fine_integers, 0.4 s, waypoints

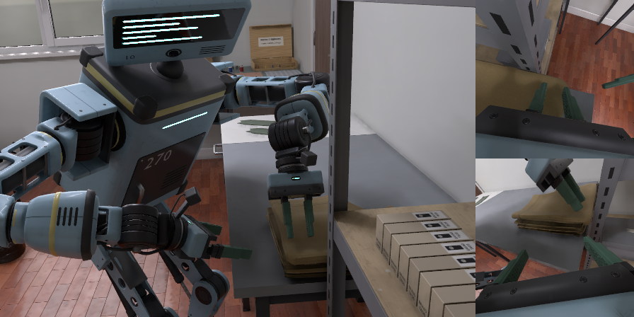R 460 -200 89, 34 83 -44, 93 -37 0, 109. L 578 -116 104, 36 -43 -83, -76 -65 0, 31. Base. Camera 994 -859 570, -57 75 -34, 81 59 -5
45969,-20008,8890,-18755,-12635,-11618,10914,57809,-11613,10414,25328,-11598,7769,3052,0,0,0

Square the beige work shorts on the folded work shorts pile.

45977,-19976,8886,-18761,-12637,-11615,10914,57350,-10152,11919,25335,-11588,7747,3052,-19,4,1
